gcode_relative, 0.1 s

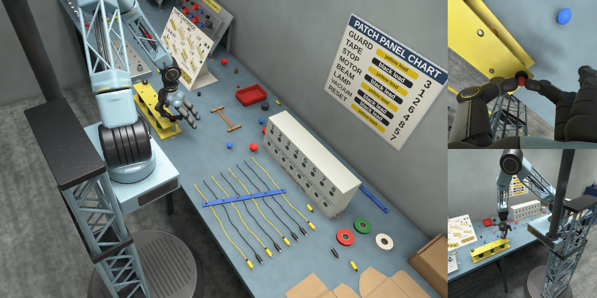R 393 339 104, 0 0 -100, 68 -74 0, 11, tips 0 -20 158, 30 112 166, 0 14 161, -30 112 166. Base. Camera -128 -698 1228, 41 51 -76, 82 -57 6

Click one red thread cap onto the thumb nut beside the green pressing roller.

G91 G1 X0.0 Y0.0 Z0.0 A0.0 B0.0 C0.0 S12.8
